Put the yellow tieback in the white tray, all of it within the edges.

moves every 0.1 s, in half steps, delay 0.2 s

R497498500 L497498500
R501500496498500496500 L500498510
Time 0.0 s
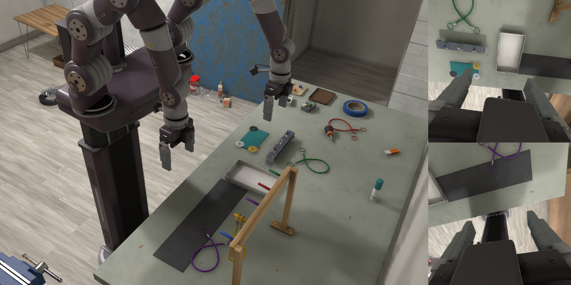C539 R475702481499600500442500419094e450579491 L555698541500600499442500419094e516587560

R507504490494500491494 L505498524
R514510481492500484500 L507498540
R522514471488498476496 L511498556
R526514465484498471500 L511498556
R528514466483498470500 L508498543
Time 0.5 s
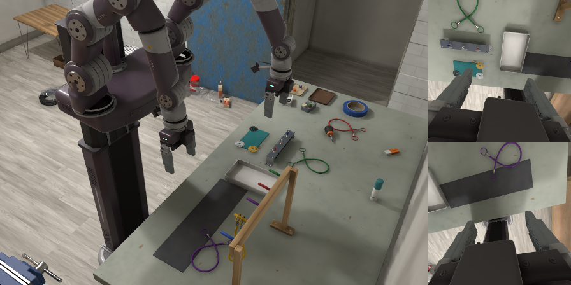C539 R479704477510599495442502419084e451580490 L557698549500600499442499419094e517586565

R525512466483498472495 L502498527
R518510469484498478500 L500498513
R519510482490498480500
R519510482490498480496
R520510473485500476500
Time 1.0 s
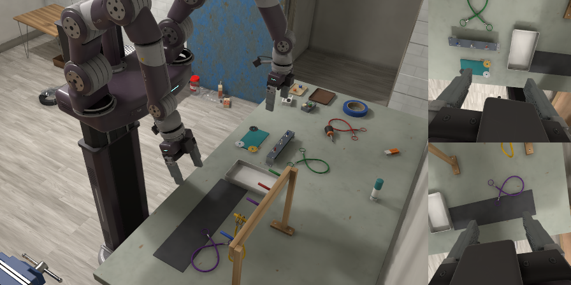C539 R486708470533593483444505417079e451586487 L558698556500600499442500419094e518586568

R523512462479500474496
R526514459479500472500
R528514459477500470495
R527512460476502469500
R527512460477502468496
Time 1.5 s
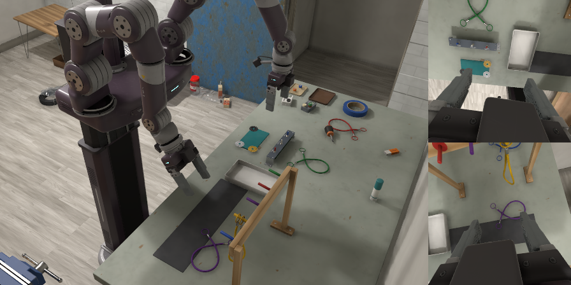C539 R493712460553579469446504416066e455597482 L558698556500600499442500419094e518586568

R526512462478500469500
R526512462477500470495
R526510462476500469500
R525510464478500469496
R525510464478500469500e444584521 Le501500498
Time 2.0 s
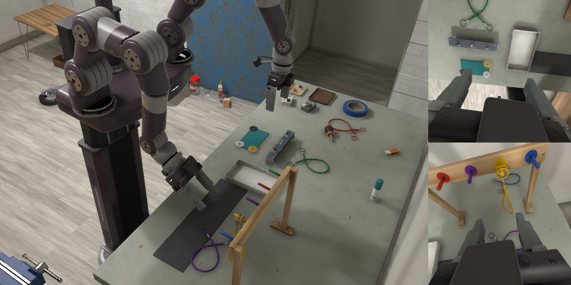C539 R501716450572553455446502416057e460615475 L558698556500600499442500419094e518586568

R525510464478500469496e450586520 Le502500497
R521506468478500469500e486584495 Le502500497
R521510468479500472500
R519510472482500477500
R513506480488500483500
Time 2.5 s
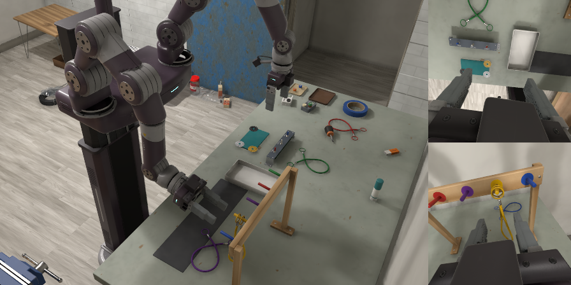C539 R508719441583522448447501415049e455637474 L558698556501600499442500419094e518585568

R503500490493500490500
R497498498498500496497
R496498502500500500497
hold
hold
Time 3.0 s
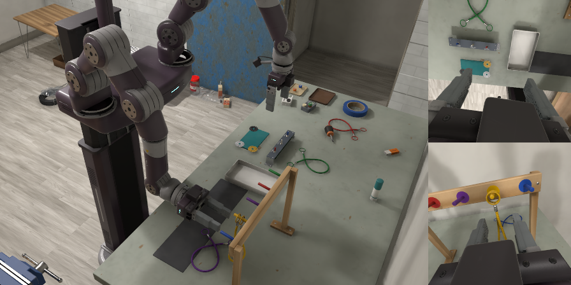C539 R510720438584512448447500415046e455644473 L558698556500600499442500419094e518585568

hold
hold
hold
hold
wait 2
R497498500 L496496502
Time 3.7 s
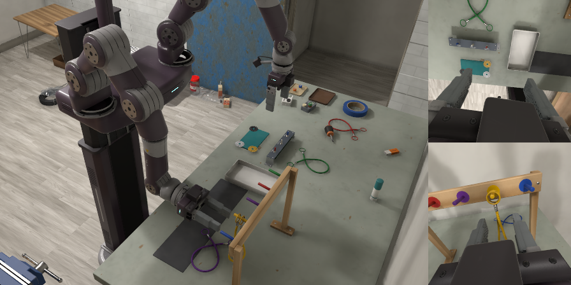C539 R510720438584512448447500415046e455644473 L558698556500600499442500419094e518586568

hold
hold
hold
R514500495500500500496
R531504488500498500487
R542506481
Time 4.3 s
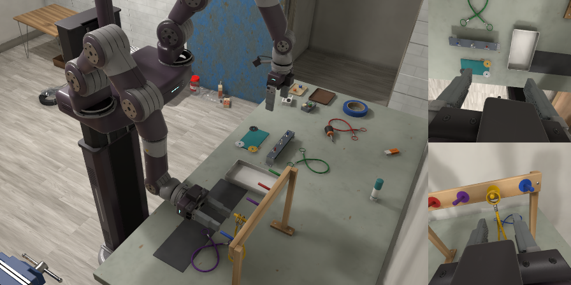C539 R511720437584512448447500415042e455644473 L558698556500600499442500419094e518585568

R544506478500498500493
R541504478
R530502483
R516500489
hold
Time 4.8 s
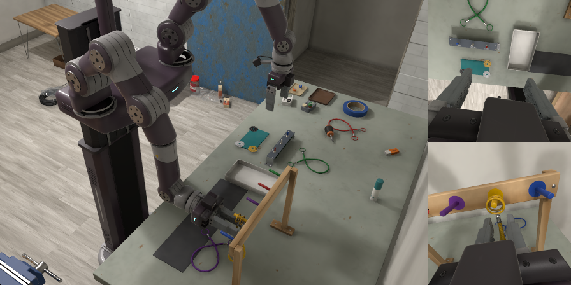C539 R522722432585512449448500414026e459648472 L558698556500600500442500419094e518585568

hold
R497498500500500500474
hold
hold
hold
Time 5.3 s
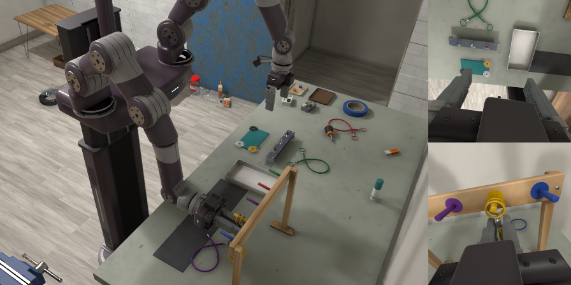C539 R523722431585512449448500414006e459648471 L558698556500600499442500419094e518585568

R495498504
R486492509
R472484517
R458482523
R448488529
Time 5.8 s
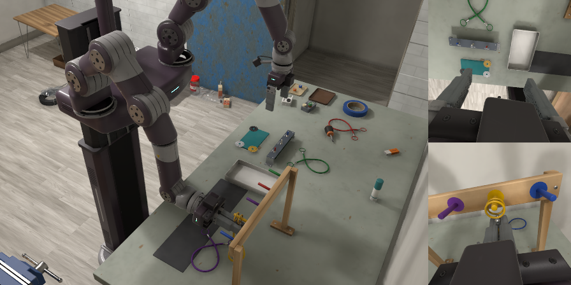C539 R520721433585513449448500414006e458645472 L558698556500600500442500419094e518585568

R454492528
R463492522
R479496512
hold
R499498502
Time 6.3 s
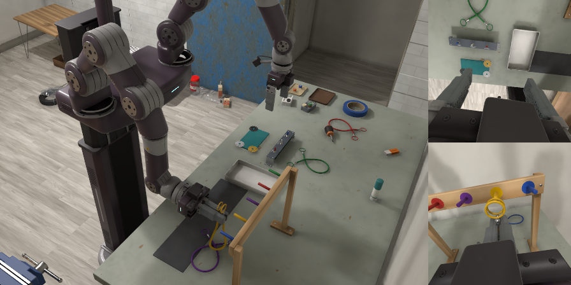C539 R510719439585512449448500414006e455642473 L558698556500600500442500419094e518585568

hold
hold
R497498500
hold
hold
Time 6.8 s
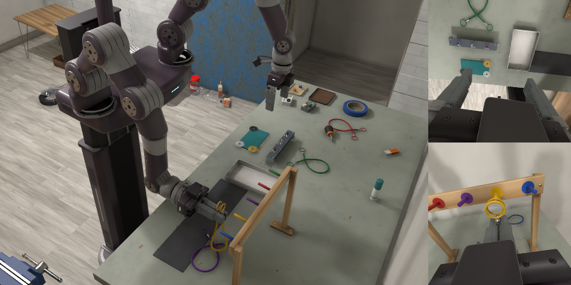C539 R510718439585512449448500414006e455642473 L558698556500600499442500419094e518585568

hold
hold
hold
hold
hold
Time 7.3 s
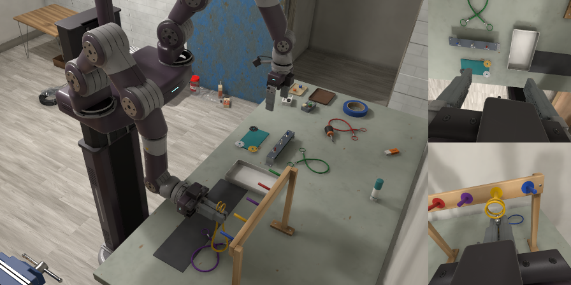C539 R510719439585512449448500414006e455642473 L558698556500600500442500419094e518585568

hold
hold
hold
hold
hold
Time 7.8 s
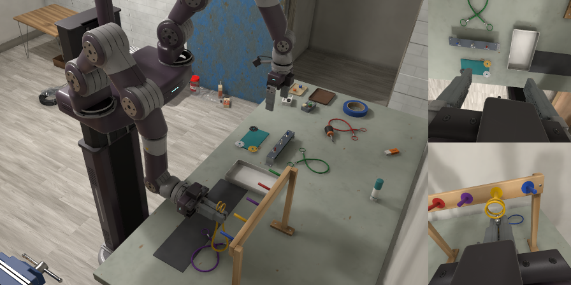C539 R510719439585512449448500414006e455642473 L558698556500600500442500419094e518585568

hold
hold
hold
hold
hold
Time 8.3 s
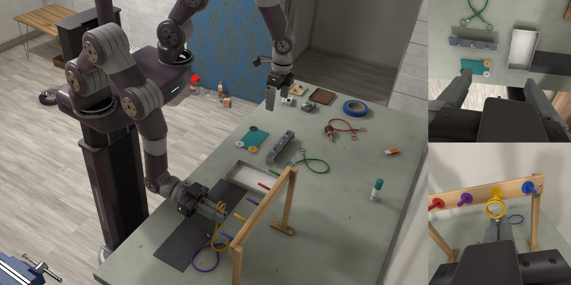C539 R510719439585512449448500414006e455642473 L558698556500600500442500419094e518585568

hold
hold
hold
hold
hold
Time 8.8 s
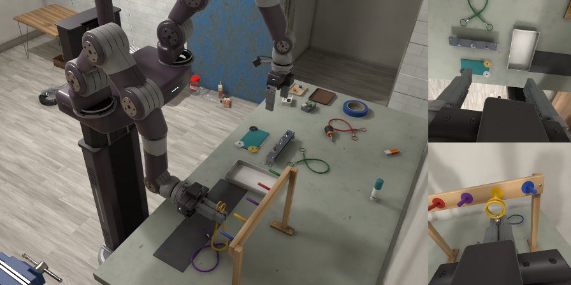C539 R510719439585512449448500414006e455642473 L558698556500600500442500419094e518585568

hold
hold
hold
hold
hold
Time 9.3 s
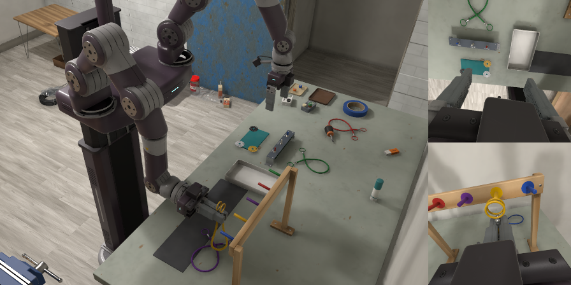C539 R510719439585512449448500414006e455642473 L558698556500600500442500419094e518585568

hold
hold
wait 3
R503500520503498502500
R507504540509496504500
R514508568516494509500
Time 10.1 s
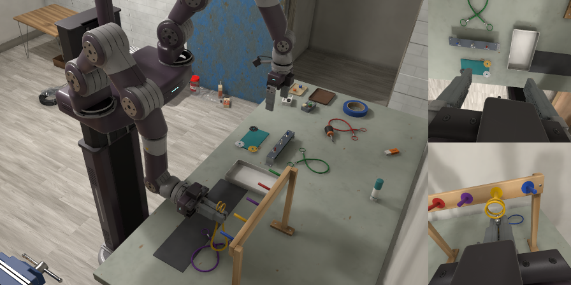C539 R510719440585513449449500414006e455642474 L558698556500600500442500419094e518585568

R521508588519490512500
R523510602522488514500
R522510607526488515500
R523510610526486515500
R523510610526486515500
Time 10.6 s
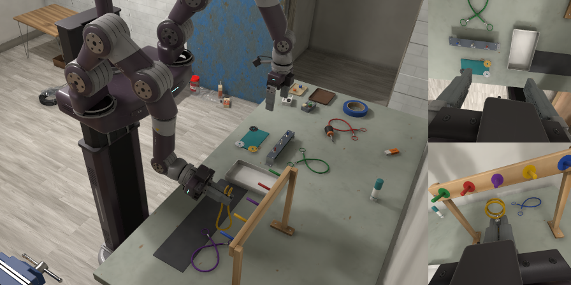C539 R516721464586531460455511412006e462634488 L558698556500600500442500419094e518585568

R523510610528486516500
R521510611528486516500
R521510611527486518500
R520510613527486518500
R522508614528486516500
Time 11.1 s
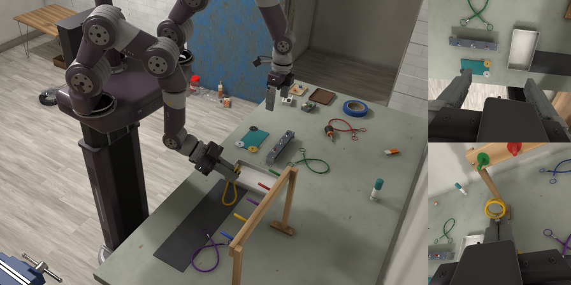C539 R522725493583551479462526411006e466626505 L558698556500600500442500419094e518585568

R520506610526486515500
R521506611528486516500
R520506610528486516500
R520506610525486516500
R519508607525486516500
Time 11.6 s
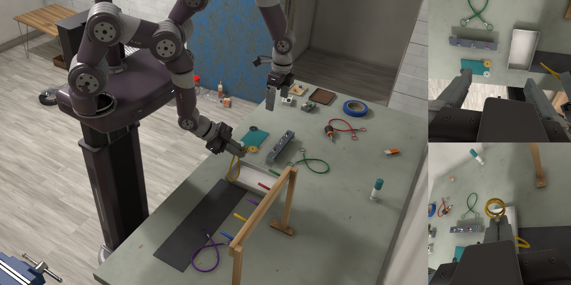C539 R528727522576565502467542416006e467622518 L558698556500600500442500419094e518585568

R519520592521488518500
R516536569513490520500
R516550532506494519500
R517556500498498519500
R526554479493500520500
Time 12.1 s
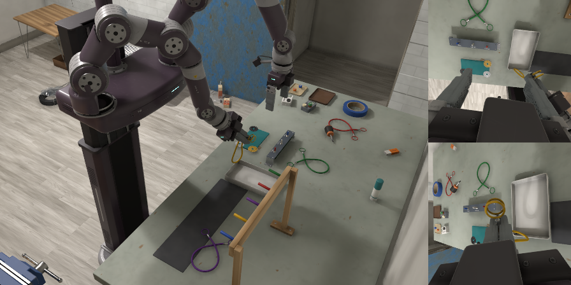C539 R533736543563576518465548419006e471627525 L558698556500600499442500419094e518585568

R532546471490502520500
R534544471490502520500
R534544471490502520500
R530546473491500518500
R525550476493500520500
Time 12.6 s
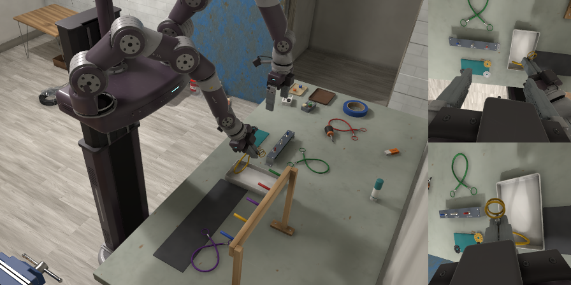C539 R542750537547587511456534417006e479639522 L558698556500600499442500419094e518585568

R521554478493500522500
R517556480493500522500
R506556489494500521500
R492550497497500518500
R485540504498500513500
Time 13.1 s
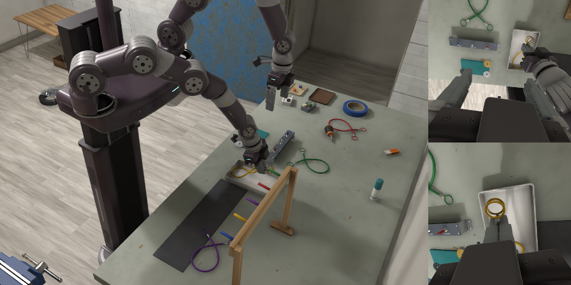C539 R547766532528596505451519415006e485658520 L558698556500600499442500419094e518585568

R481530508498500509500
R485516506499500504500
hold
hold
hold
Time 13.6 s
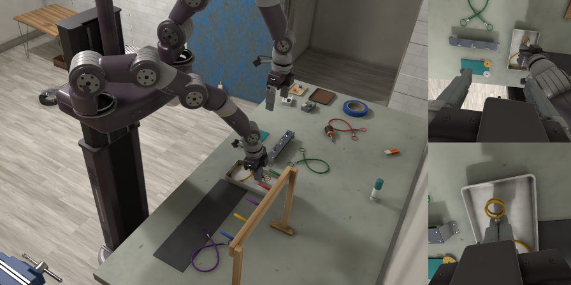C539 R544773534520598504450514415006e484666521 L558698556500600499442500419094e518585568

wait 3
R497496498
hold
R498498499
hold
R497498500500500500522
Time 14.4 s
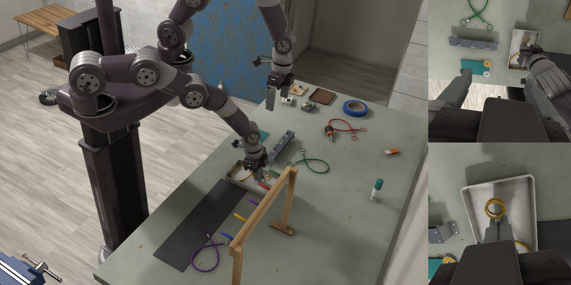C539 R544772533520598504450514415006e484666521 L558698556500600499442500419094e518585568

hold
hold
hold
R497494498
R494480498
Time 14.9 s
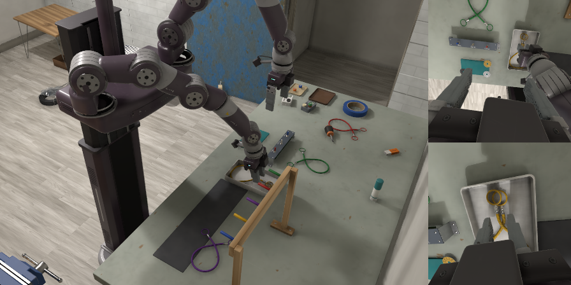C539 R544772533520598504450514415028e484666521 L558698556500600499442500419094e518585568

R488460499500500500508
R479438504
R467426510500500500524
R456418522502500501500
R446414532502500501523
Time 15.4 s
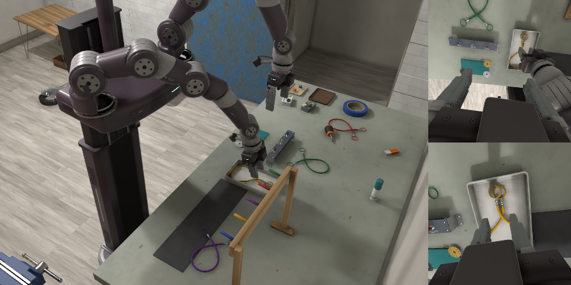C539 R541761534521598504450514415060e484650522 L558698556500600499442500419094e518585568

R441414538502500501500
R444422538502500504511
R454438531
R468458519
R483478510
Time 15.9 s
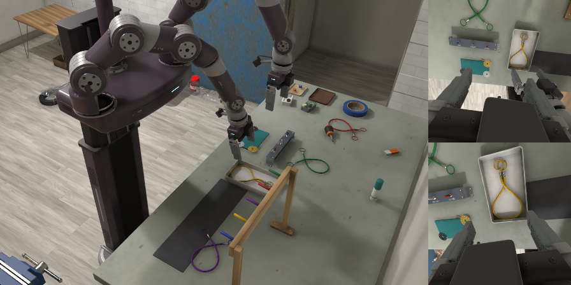C539 R528740543520598506450516415094e477626527 L558698556500600499442500419094e518585568

R492492504502498501500
R497498500
hold
hold
hold
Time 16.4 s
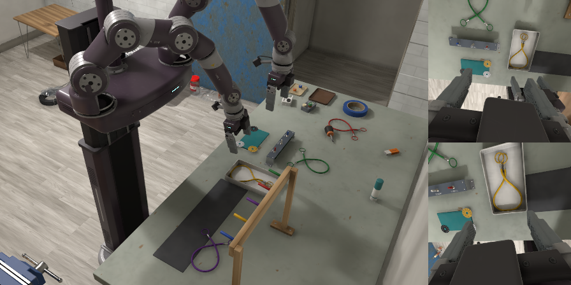C539 R526737544520598506450516415094e476623528 L558698556500600499442500419094e518585568

hold
hold
hold
hold
hold
